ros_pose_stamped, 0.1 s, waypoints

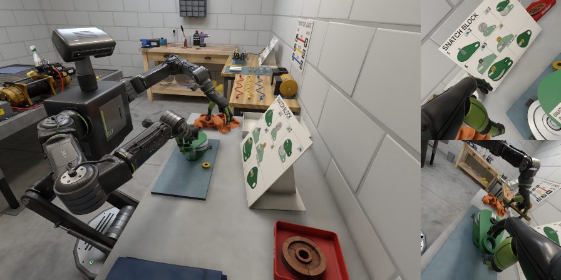R 406 -35 109, 3 20 -98, 8 98 21, 43, tips 15 20 124, 24 77 125, 5 78 126, -10 43 56, -22 42 51. L 509 197 128, -1 0 -100, -97 25 1, 80, tips 15 1 124, 23 -94 125, 6 -94 126, -10 -40 66, -21 -39 59. Base. Camera 609 -768 575, -12 86 -50, 99 15 2
right_pose: {position: {x: 0.4059, y: -0.0353, z: 0.1090}, orientation: {x: 0.040, y: 0.994, z: 0.103, w: 0.011}}
right_gripper: {position: 0.0431}
right_thumb: {thumb_x: 0.0147, thumb_y: 0.0198, thumb_z: 0.1241}
right_index: {index_x: 0.0238, index_y: 0.0773, index_z: 0.1254}
right_middle: {middle_x: 0.0055, middle_y: 0.0784, middle_z: 0.1258}
right_ring: {ring_x: -0.0100, ring_y: 0.0431, ring_z: 0.0559}
right_little: {little_x: -0.0218, little_y: 0.0417, little_z: 0.0510}
left_pose: {position: {x: 0.5091, y: 0.1968, z: 0.1283}, orientation: {x: 0.613, y: -0.790, z: -0.002, w: 0.004}}
left_gripper: {position: 0.0803}
left_thumb: {thumb_x: 0.0149, thumb_y: 0.0011, thumb_z: 0.1243}
left_index: {index_x: 0.0235, index_y: -0.0941, index_z: 0.1255}
left_middle: {middle_x: 0.0061, middle_y: -0.0943, middle_z: 0.1256}
left_ring: {ring_x: -0.0099, ring_y: -0.0402, ring_z: 0.0656}
left_little: {little_x: -0.0211, little_y: -0.0392, little_z: 0.0593}
base: {forward: 0.0000, left: 0.0000, turn_left: 0.000}

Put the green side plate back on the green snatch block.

right_pose: {position: {x: 0.4150, y: 0.0199, z: 0.1090}, orientation: {x: 0.012, y: 0.993, z: 0.114, w: 0.012}}
right_gripper: {position: 0.0282}
right_thumb: {thumb_x: 0.0194, thumb_y: 0.0613, thumb_z: 0.1076}
right_index: {index_x: 0.0215, index_y: 0.0556, index_z: 0.1203}
right_middle: {middle_x: 0.0055, middle_y: 0.0525, middle_z: 0.1163}
right_ring: {ring_x: -0.0103, ring_y: 0.0426, ring_z: 0.0562}
right_little: {little_x: -0.0212, little_y: 0.0408, little_z: 0.0516}
left_pose: {position: {x: 0.5090, y: 0.1964, z: 0.1281}, orientation: {x: 0.611, y: -0.791, z: -0.003, w: 0.001}}
left_gripper: {position: 0.0801}
left_thumb: {thumb_x: 0.0145, thumb_y: 0.0020, thumb_z: 0.1245}
left_middle: {middle_x: 0.0061, middle_y: -0.0947, middle_z: 0.1257}
left_ring: {ring_x: -0.0102, ring_y: -0.0404, ring_z: 0.0647}
left_little: {little_x: -0.0208, little_y: -0.0390, little_z: 0.0589}
base: {forward: -0.0002, left: 0.0003, turn_left: 0.000}
